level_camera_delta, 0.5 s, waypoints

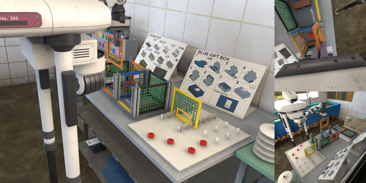R -86 284 1233, 0 100 0, -85 0 -53, 4. Base. Camera 1405, 3 41 91, 100 -6 0

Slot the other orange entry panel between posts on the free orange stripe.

R467500532500500500496
